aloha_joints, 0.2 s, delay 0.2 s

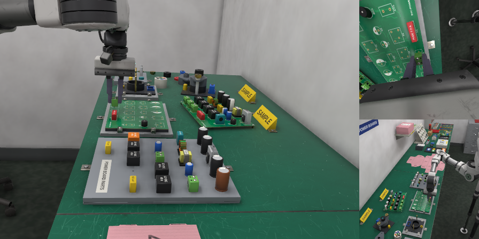R joints 38 99 -94 130 -85 81 1, 569 167 44, 0 0 -100, -100 0 0, 17. Torso joints 549. Base. Camera 620 -818 342, 14 93 -34, 99 -12 7
[0.656, 1.731, -1.640, 2.263, -1.488, 1.420, 0.025, 0.15, 0.549, 0.000, 0.000, 0.000]

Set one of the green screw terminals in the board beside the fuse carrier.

[0.654, 1.723, -1.655, 2.265, -1.504, 1.411, 0.029, 0.00, 0.549, 0.000, 0.000, 0.000]
